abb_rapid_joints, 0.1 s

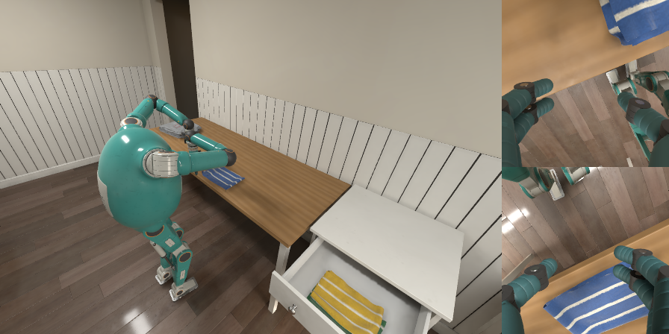R joints 82 20 -69 112 78 -98 38, 286 52 922, 1 -1 -100, 39 92 -1, 61, tips 0 -40 145, 12 39 147, -12 38 147. L joints 96 75 -98 125 -89 67 -45, 358 230 924, 1 0 -100, -39 -92 0, 69, tips 0 44 145, 12 -42 146, -12 -43 146. Torso joints 487. Base. Camera -231 -1030 1666, 58 62 -52, 75 -66 5
T_ROB_R: MoveAbsJ [81.9,20.2,-68.9,112.1,78.2,-98.1,38.5], vmax, fine, tool0;
T_ROB_R: g_MoveTo 61.1;
T_ROB_R: Set_thumb [0.0,-39.6,145.4];
T_ROB_R: Set_index [11.5,38.7,146.8];
T_ROB_R: Set_middle [-11.5,38.5,146.8];
T_ROB_L: MoveAbsJ [96.3,74.9,-97.8,125.3,-88.6,67.3,-44.8], vmax, fine, tool0;
T_ROB_L: g_MoveTo 69.4;
T_ROB_L: Set_thumb [0.0,44.0,145.1];
T_ROB_L: Set_index [11.5,-42.4,146.4];
T_ROB_L: Set_middle [-11.5,-42.6,146.4];
Set_torso [487.3];
Set_base [0.0,0.0,0.0];

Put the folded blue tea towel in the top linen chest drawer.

T_ROB_R: MoveAbsJ [82.0,20.0,-69.0,111.2,78.3,-98.0,37.9], vmax, fine, tool0;
T_ROB_R: g_MoveTo 61.3;
T_ROB_R: Set_thumb [0.0,-39.9,145.4];
T_ROB_R: Set_index [11.5,39.0,146.8];
T_ROB_R: Set_middle [-11.5,38.8,146.8];
T_ROB_L: MoveAbsJ [96.1,74.9,-97.9,124.5,-88.3,67.2,-45.6], vmax, fine, tool0;
T_ROB_L: g_MoveTo 69.5;
T_ROB_L: Set_thumb [0.0,44.3,145.1];
T_ROB_L: Set_index [11.5,-42.8,146.4];
Set_base [-27.5,-17.8,3.4];
